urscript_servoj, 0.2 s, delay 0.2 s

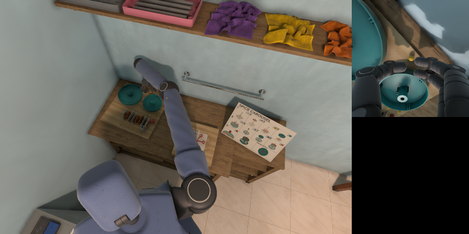R joints 86 6 -122 32 -68 24 -154, 1039 -176 47, -1 -1 -100, 9 -100 1, 16, tips 0 -20 159, 15 19 160, -15 19 160. Torso joints 732. Base. Camera 25 -134 1371, 46 -13 -88, -27 -96 0
servoj([1.4928, 0.1024, -2.1265, 0.5505, -1.1922, 0.4198, -2.6841])
rq_move(227)
set_thumb([0.000, -0.020, 0.159])
set_index([0.015, 0.019, 0.160])
set_middle([-0.015, 0.019, 0.160])
set_torso([0.732])
set_base([0.000, 0.000, 0.0000])

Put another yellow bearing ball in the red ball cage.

servoj([1.4835, 0.0778, -2.1964, 0.5213, -1.1365, 0.4665, -2.6582])
set_torso([0.734])
